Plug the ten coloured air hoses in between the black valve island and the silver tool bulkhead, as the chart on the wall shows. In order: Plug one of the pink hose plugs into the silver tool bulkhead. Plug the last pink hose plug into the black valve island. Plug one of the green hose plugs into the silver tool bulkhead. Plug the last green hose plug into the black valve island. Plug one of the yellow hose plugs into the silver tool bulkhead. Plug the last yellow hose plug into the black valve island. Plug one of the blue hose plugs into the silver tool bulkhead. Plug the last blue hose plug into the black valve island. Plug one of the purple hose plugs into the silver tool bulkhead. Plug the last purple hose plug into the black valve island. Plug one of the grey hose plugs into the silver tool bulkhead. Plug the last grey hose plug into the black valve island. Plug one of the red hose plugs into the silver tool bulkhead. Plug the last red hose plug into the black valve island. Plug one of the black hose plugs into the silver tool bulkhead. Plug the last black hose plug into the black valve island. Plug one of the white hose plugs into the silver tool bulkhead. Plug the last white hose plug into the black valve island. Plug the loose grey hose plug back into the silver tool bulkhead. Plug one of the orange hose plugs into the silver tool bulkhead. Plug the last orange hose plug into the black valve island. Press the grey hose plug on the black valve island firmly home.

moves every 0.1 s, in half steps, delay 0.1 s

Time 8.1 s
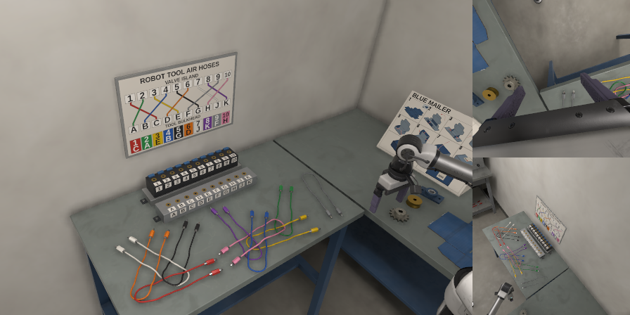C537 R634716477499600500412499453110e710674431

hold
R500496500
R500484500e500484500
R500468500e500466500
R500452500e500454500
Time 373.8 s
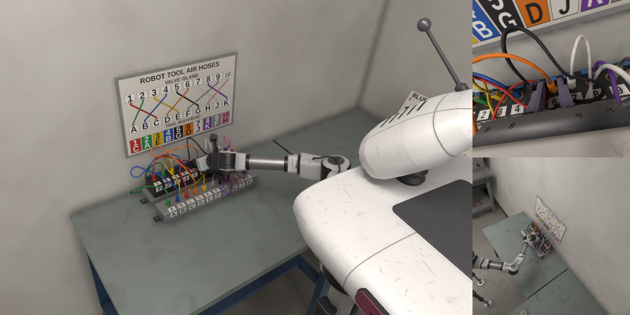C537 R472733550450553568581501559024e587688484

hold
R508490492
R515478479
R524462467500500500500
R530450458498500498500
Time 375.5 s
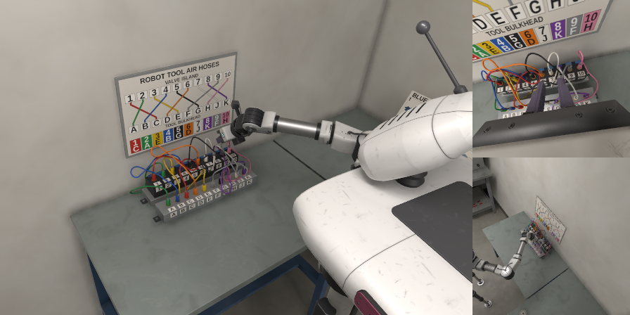C537 R497700541458573555580501560024e606659476

R541506550494498496500
R528504534496500496500
R515502517
hold
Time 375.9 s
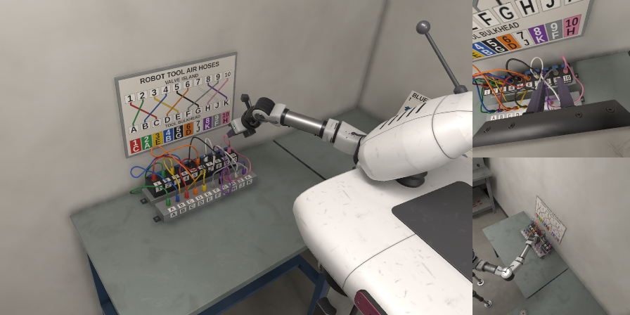C537 R505701551459576551579502561024e607662476

R500502502500500500500
hold
R500500500
hold
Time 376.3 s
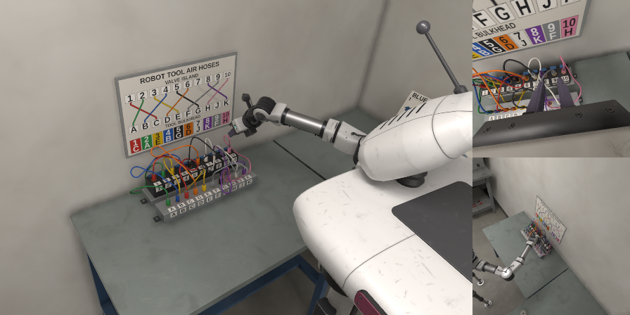C537 R506701553459576550579502561024e607663476

hold
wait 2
R500498500
hold
hold
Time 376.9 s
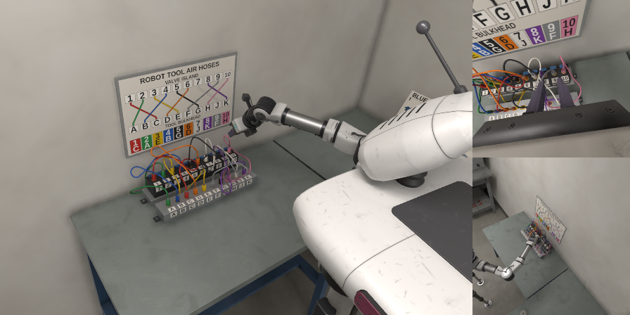C537 R506701553459576550579502561024e607662476

hold
R498518506504496502500
R495538514508490506500
R493560522511486509500
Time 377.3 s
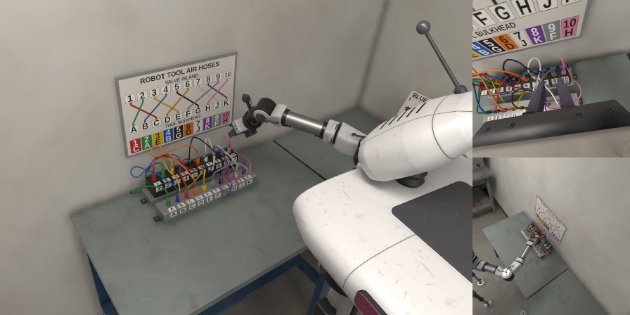C537 R506703553458575551578501563024e607663476

R492568529513484511500
R486572531513486511500
R478570529511488509500
R472566530506492508500
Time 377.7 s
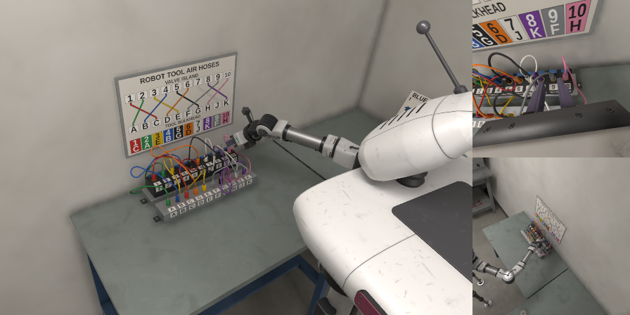C537 R503717559447567552571502570024e609676477

R472560528504496504500
R473546524502498502500
R477534521
R483522517
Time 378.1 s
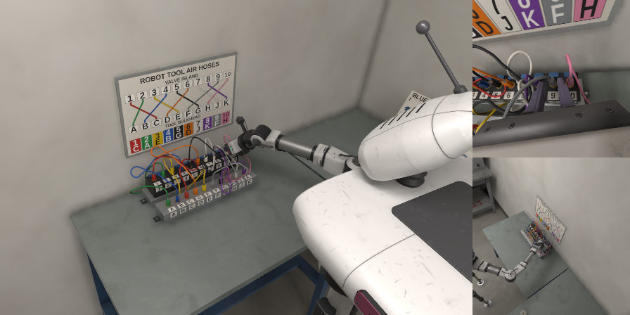C537 R497729565444564552568502573024e604685480

R487516511
R494508506
hold
hold
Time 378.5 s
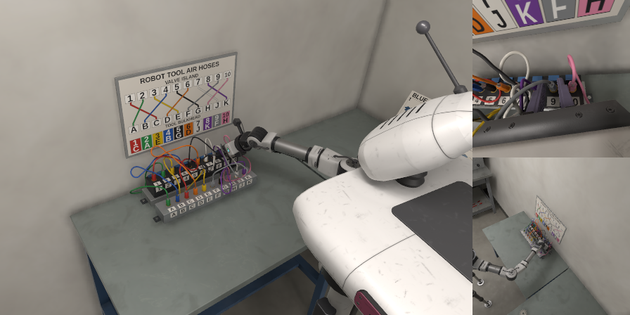C537 R495732567444564552569502573024e600688481

R500500500
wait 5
R500500502500500500476
hold
hold
hold
hold
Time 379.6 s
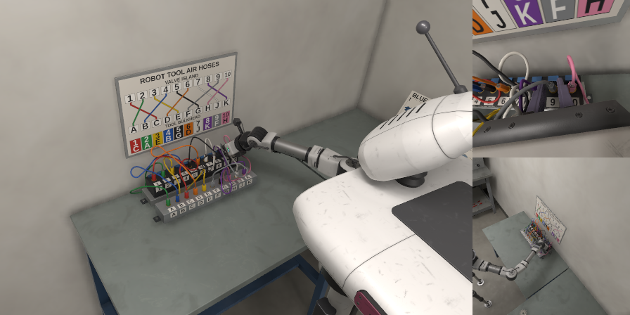C537 R495732567444564552569502573016e600688481

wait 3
R500512500
R500522498
R500532500
R500536500
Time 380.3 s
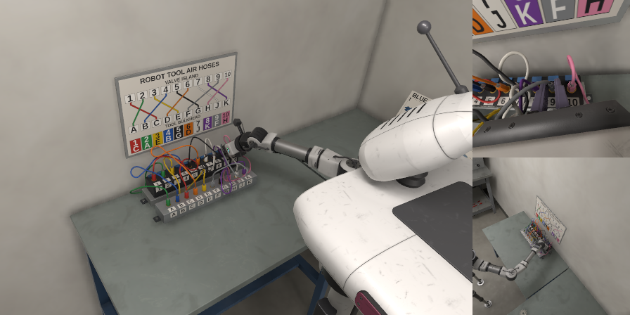C537 R495732567443563553569501573014e600688481

R500534498
hold
hold
R500516498
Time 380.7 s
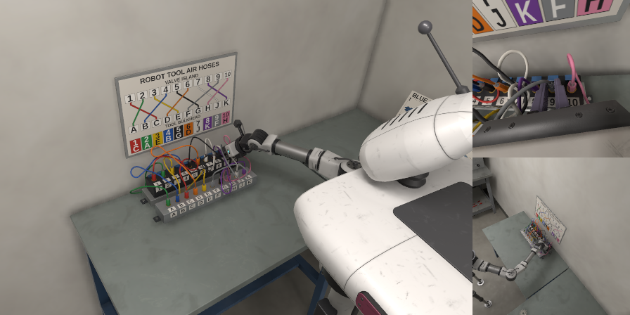C537 R495732567442562553569501573014e600689481

R500500498494500496500
R500496498
R500494498
hold
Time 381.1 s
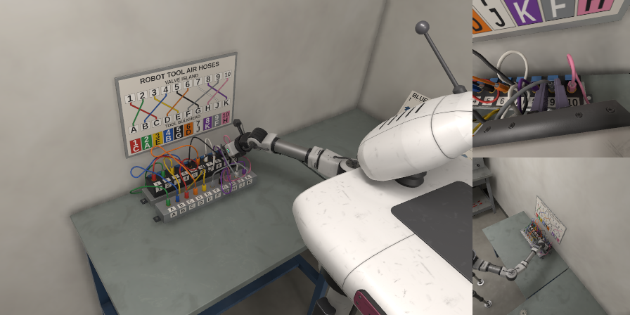C537 R495732567443564552569501573014e600688481

hold
R500498498500500500510
R500500498
hold
hold
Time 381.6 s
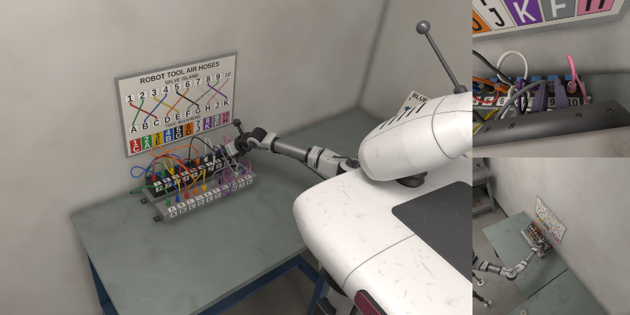C537 R495732567444564552569501573021e599688481

hold
hold
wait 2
R510490491
R519474483
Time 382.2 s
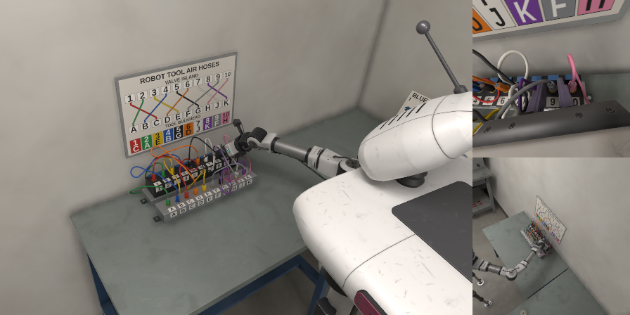C537 R495732567444564552569502573024e600688481

R530452472e539464488
R538438466498500498500
R544430461496500494500
R546428459492502492500
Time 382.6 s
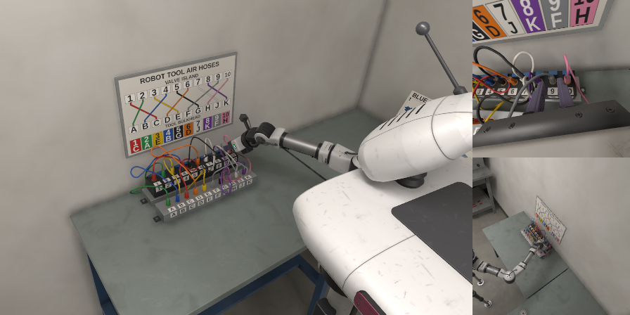C537 R502722561444565552569501573024e607682478

R548430455489504491500
R549432453487504491500
R553434453487506489500
R557438451485506487500
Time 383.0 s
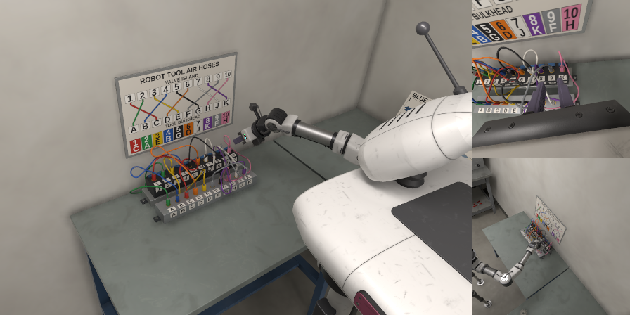C537 R511709553449571549570502571024e616670473

R559446449485508487500
R563454448483508487500
R569464446483508485500
R573470444483508485500
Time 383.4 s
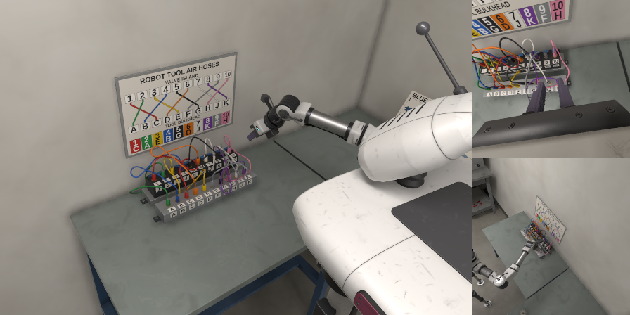C537 R525696541460581543575502566024e623659466

R571474444483508487500
R567478448483508487500
R556484459485506489500
R538488470490504493500
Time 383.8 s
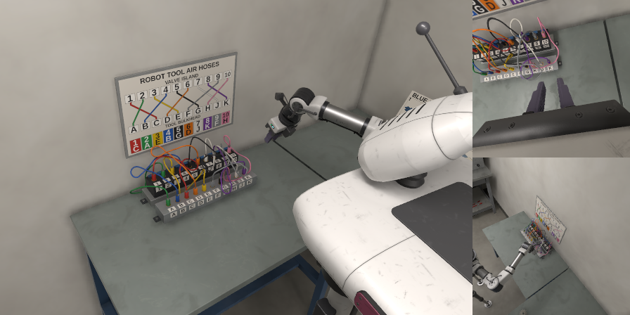C537 R540691530471589536579501562024e630652458

R521494485
R508498496
hold
hold
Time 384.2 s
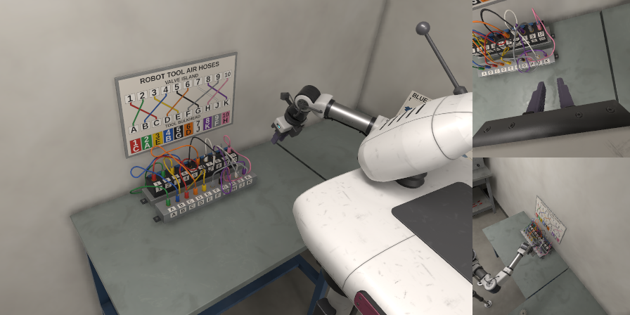C537 R544690527473590533579501561024e632650454

hold
hold
hold
hold
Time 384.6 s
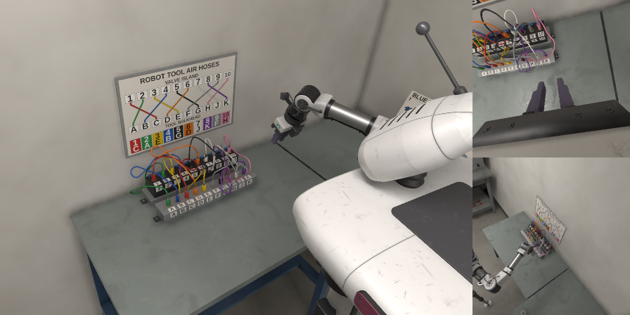C537 R544690527473590533579501561024e632650455

hold
hold
hold
hold
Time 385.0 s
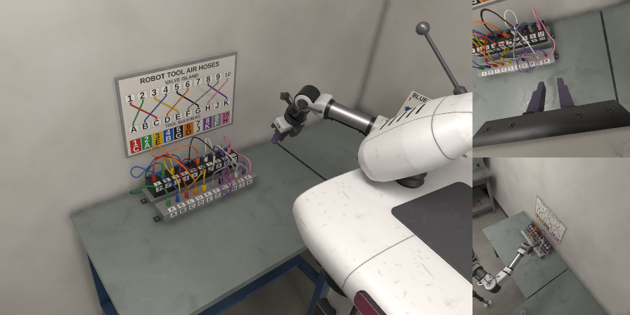C537 R544690527473590533579501561024e632650455

done
